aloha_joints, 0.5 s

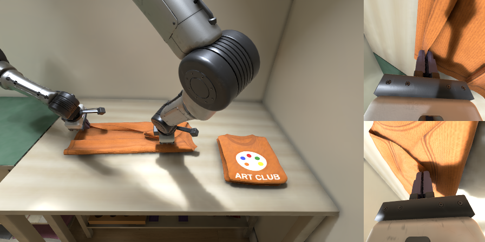R joints -2 53 -65 97 -7 -26 -38, 250 -284 812, 42 26 -87, -74 -46 -50, 3. L joints -5 18 -78 92 -29 -85 26, 141 68 806, 42 26 -87, -74 -46 -49, 4. Torso joints 667. Base. Camera -249 -606 1308, 73 38 -57, 48 -88 3
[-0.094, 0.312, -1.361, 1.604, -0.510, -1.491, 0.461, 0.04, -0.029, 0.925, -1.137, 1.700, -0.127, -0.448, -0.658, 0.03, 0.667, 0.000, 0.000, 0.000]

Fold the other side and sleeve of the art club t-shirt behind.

[-0.095, 0.312, -1.361, 1.604, -0.510, -1.491, 0.462, 0.10, -0.030, 0.926, -1.135, 1.704, -0.127, -0.449, -0.656, 0.19, 0.667, 0.000, 0.000, 0.000]
